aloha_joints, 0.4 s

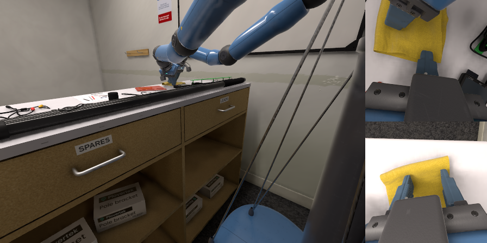R joints 6 52 54 9 -79 -18, 804 -253 923, 46 10 -88, 22 -98 0, 52. L joints -24 59 33 32 -66 -57, 721 -186 920, 21 -63 -75, -96 -28 -4, 0. Torso joints 598. Camera -40 567 1041, 64 -69 -34, -74 -67 -2
[-0.415, 1.037, 0.580, 0.563, -1.147, -1.002, 0.00, 0.097, 0.908, 0.938, 0.151, -1.377, -0.311, 0.55, 0.598]

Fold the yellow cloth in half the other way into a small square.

[-0.416, 1.043, 0.558, 0.562, -1.138, -1.008, 0.00, 0.117, 0.912, 0.967, 0.191, -1.423, -0.391, 0.52, 0.598]
